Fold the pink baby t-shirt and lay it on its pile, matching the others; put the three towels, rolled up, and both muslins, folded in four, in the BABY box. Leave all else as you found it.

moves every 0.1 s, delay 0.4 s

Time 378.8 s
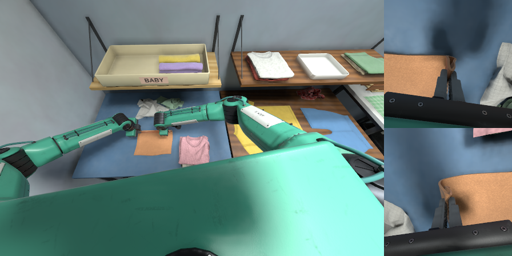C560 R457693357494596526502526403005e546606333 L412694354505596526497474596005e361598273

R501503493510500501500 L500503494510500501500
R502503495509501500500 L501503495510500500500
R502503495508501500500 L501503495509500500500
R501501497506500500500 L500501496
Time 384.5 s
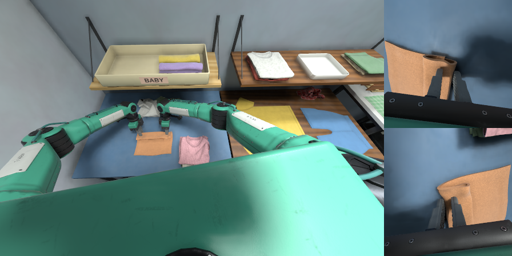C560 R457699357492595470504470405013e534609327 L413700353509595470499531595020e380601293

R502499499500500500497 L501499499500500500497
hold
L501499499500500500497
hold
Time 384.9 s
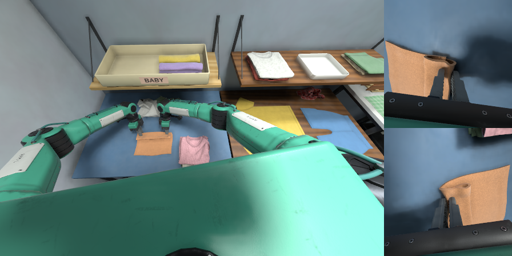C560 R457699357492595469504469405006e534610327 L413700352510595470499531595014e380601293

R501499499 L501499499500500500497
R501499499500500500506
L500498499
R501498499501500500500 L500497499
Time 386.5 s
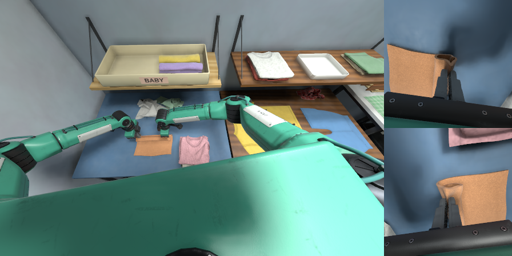C560 R458692349491599506502506400004e549606334 L413694345508599506497494600004e362595277

R503500487515501500500 L500500486515499501500
R503500486515501500500 L501501487515499501500
R503501486514501500500 L501502487515499501500
R503503488514500500500 L500504487514499501500
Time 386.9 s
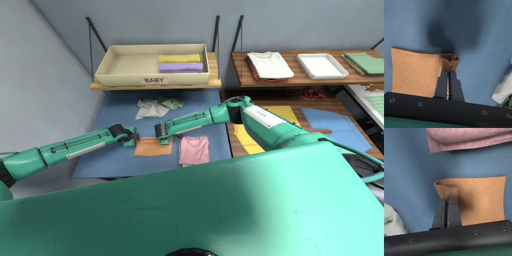C560 R458691343490595531501531405004e551607334 L414692339508595531496469595004e355594264

R502504488513500500500 L500504489513499501500
R502503489513501500500 L500504490513499501500
R503503490513501501500 L500504490513499501500
R502503491512500501500 L500504491512500501500
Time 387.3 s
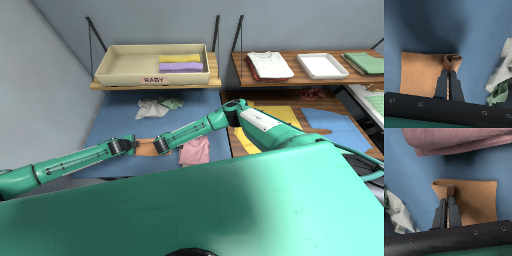C560 R459692337490586550500551414004e548609332 L415693333507586551495449586004e352598252

R502502494507500500500 L500503494508500501500
hold
hold
hold
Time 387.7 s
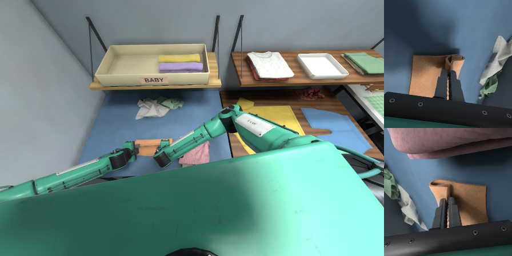C560 R459694333490574566499566425004e544614328 L415695329507575566495434575004e353603241

R502497501498500500530 L499497502498499501530
R501494502494500499500e502492507 L499494503494500501500
R501492502490500499500e505489509 L500492502490500500500
R501491502488500500500e508489509 L501492501488500500500
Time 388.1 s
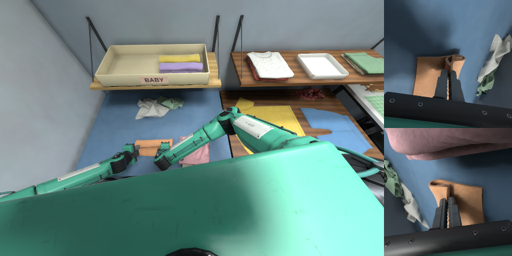C560 R459694332490572569499569428004e543616326 L415695328507572569495431572004e353606237

R501492501486499500500 L501491501486501500500
R501492499483499499500 L501491500483501500500
R501493499482500499500 L501493499482500500500
R500494500482500500500 L502495500482500499500e500485528
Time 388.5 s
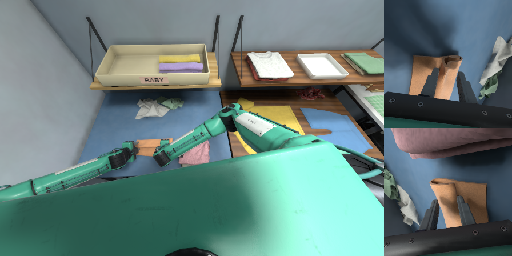C560 R460692333491579561499561421034e545613329 L415693329506579561495439579034e352603241

R501497502483499500500 L501497501482501499500
R501499502484499499500 L501498503483501500500
R501500503484499499500 L501499504483501500500
R501500506483499500500e502495503 L501500505483501499500
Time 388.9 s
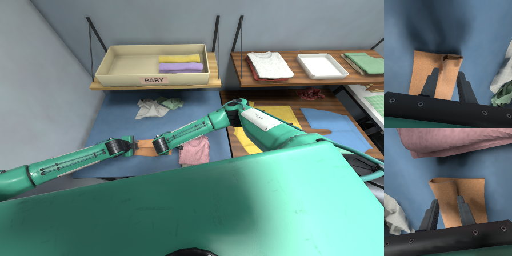C560 R459689333491592539500539408034e549609332 L414691329507591540495460592034e351596251

R501500508483500500500e500495503 L501501508483500499500
R500501509483500500500 L501501509483500500500
R500502510483499500500 L501502510483501500500
R500503511483499500500 L501503511483501500500
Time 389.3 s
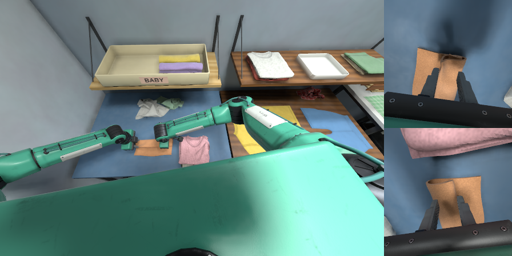C560 R460689335491599515502515401034e552607334 L414690331508599515497485599034e353592262

R500505512483499500500 L501504513483501500500
R501506512484499500500 L501505512484501500500
R501503507490500500500 L501503507490500500500
hold
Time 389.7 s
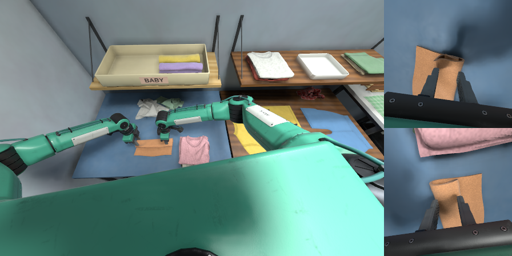C560 R459690339492599489503489401034e552606334 L414692335509599489498511599034e359592274

hold
R501499498
hold
hold
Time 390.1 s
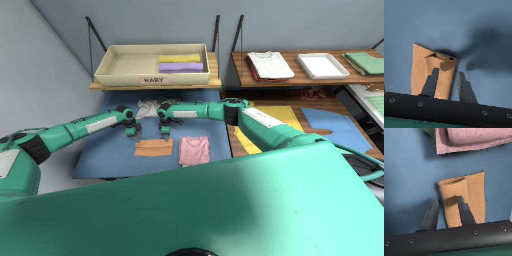C560 R459692343492595470504470405034e547608331 L414694339509595470499530595034e368596284

hold
hold
R501499499 L500499499
hold
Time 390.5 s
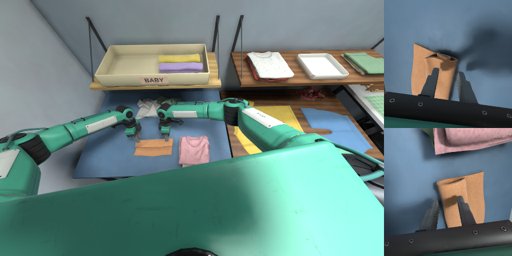C560 R459692343492595470504471405034e547608332 L414693339509595471499529596034e368596284

hold
hold
R501503502498500500500 L505503502498500500500
R501506505497500500500 L507506504496500500500
R502507504496500500500 L506507503496500500500
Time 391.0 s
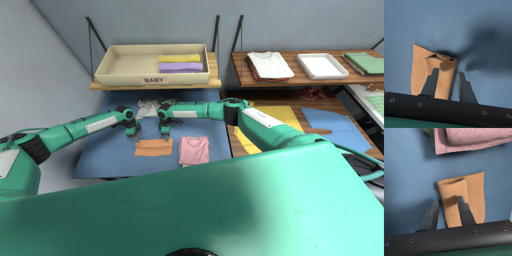C560 R459692343492595470504471404034e547608332 L414694339509595471499529596034e368596284

R502508501497499500500 L503507500497500500500
R501508498498499500500 L502508498
R501507498499500500500 L500508498499501500500
R502505499 L500505499
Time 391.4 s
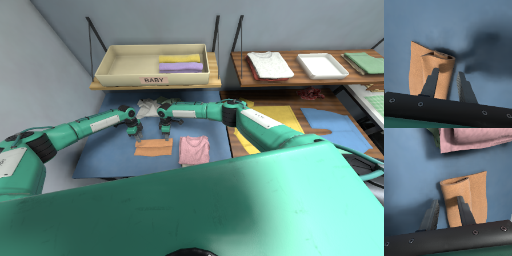C560 R459694345492594467504468405034e545609331 L416696341509594467499533594034e371597287

hold
hold
hold
hold
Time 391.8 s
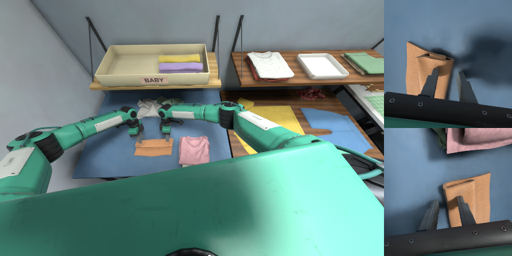C560 R459698345493593464504464407034e543611329 L416700340509593465499536593034e374600288

hold
L501498499
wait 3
R501499499500500500497 L501499498500500500497
R501499498500500500508 L501499498500500500508
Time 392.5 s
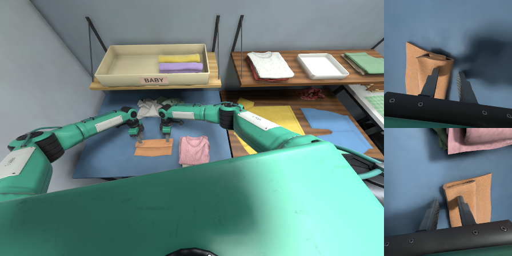C560 R459698345493593464504465407034e542611329 L416699340509593465499535593034e374600288

R501499497500500500497 L501499498500500500497
R501499497 L501499498
L501499497500500500497
R501499498500500500497
R501499497 L501499498500500500497
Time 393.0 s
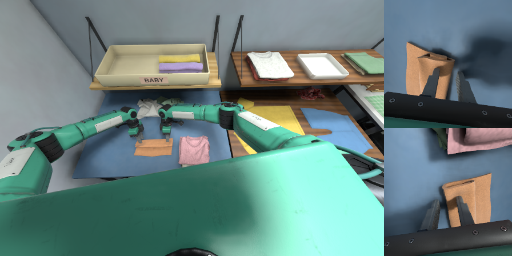C560 R459698345493593464504464407032e542611329 L416699340509593465499536593032e374600288

R501499497500500500497 L501499498
L501499497500500500497
R501499498500500501497
R501499497 L501499498500500500497
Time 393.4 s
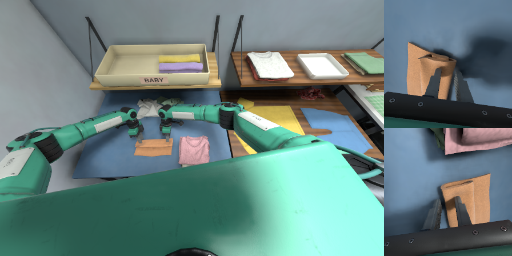C560 R459698344493593464504464407025e542611329 L416699339510593465499536593025e374600288

R501499498500500500497 L501499498
R501500498 L501499497500500501497
R501500497500500500497
L501499498500500500497
